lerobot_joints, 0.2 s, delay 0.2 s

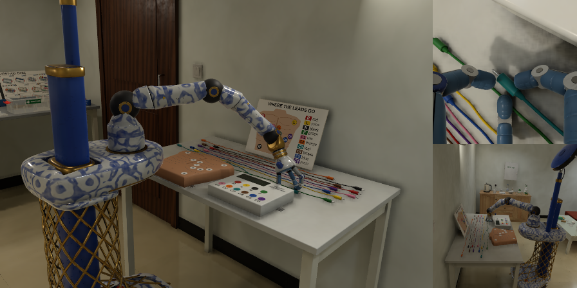R joints 32 75 -4 57 -46 41 -82, 547 -475 10, -6 -58 -81, 8 81 -58, 24, tips 0 -20 133, 17 10 133, -17 10 133. Torso joints 590. Base. Camera -717 -1221 614, 70 66 -28, 69 -72 3
{"j1.pos": 31.6, "j2.pos": 74.9, "j3.pos": -3.5, "j4.pos": 57.1, "j5.pos": -46.3, "j6.pos": 40.5, "j7.pos": -82.0, "grip.pos": 17, "thumb_x.pos": 0.0, "thumb_y.pos": -20.0, "thumb_z.pos": 132.6, "index_x.pos": 17.4, "index_y.pos": 9.9, "index_z.pos": 132.7, "middle_x.pos": -17.4, "middle_y.pos": 9.8, "middle_z.pos": 132.6, "t1.pos": 590.4, "forward.pos": 0.0, "left.pos": 0.0, "turn_left.pos": 0.0}

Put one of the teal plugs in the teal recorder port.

{"j1.pos": 31.5, "j2.pos": 75.5, "j3.pos": -3.7, "j4.pos": 56.7, "j5.pos": -46.3, "j6.pos": 40.6, "j7.pos": -81.5, "grip.pos": 11, "thumb_x.pos": 0.0, "thumb_y.pos": -15.0, "thumb_z.pos": 132.7, "index_x.pos": 13.3, "index_y.pos": 7.1, "index_z.pos": 132.5, "middle_x.pos": -13.3, "middle_y.pos": 7.8, "middle_z.pos": 132.2, "t1.pos": 590.3, "forward.pos": 0.0, "left.pos": 0.2, "turn_left.pos": 0.0}
